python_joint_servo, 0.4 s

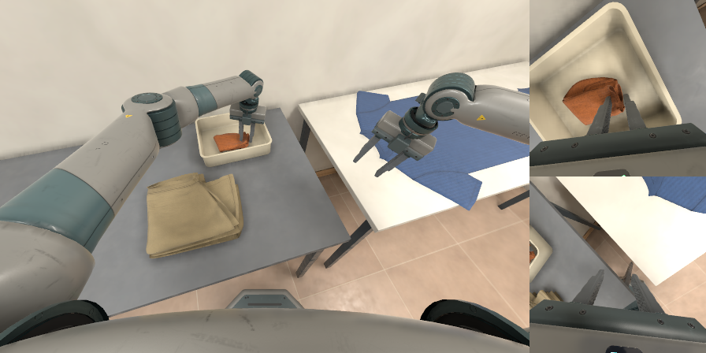R joints 80 66 -84 122 -96 77 -88, 521 -316 978, 12 17 -98, -57 -79 -21, 64. L joints 77 5 -93 45 75 -79 38, 778 78 839, 7 12 -99, -9 -99 -13, 29. Torso joints 758. Base. Head 0 54. Camera 129 -2 1472, 58 0 -82, 0 -100 0
right.servo_j([1.391, 1.159, -1.466, 2.138, -1.674, 1.347, -1.540])
right.gripper.move(0.064)
left.servo_j([1.341, 0.083, -1.628, 0.794, 1.313, -1.382, 0.669])
left.gripper.move(0.029)
torso.move(0.758)
base.move(0.000, 0.000, 0.000)
head.move(-0.001, 0.951)

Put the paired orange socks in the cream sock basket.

right.servo_j([1.391, 1.158, -1.466, 2.138, -1.674, 1.347, -1.539])
left.servo_j([1.350, 0.087, -1.599, 0.831, 1.321, -1.382, 0.692])
head.move(0.001, 0.948)
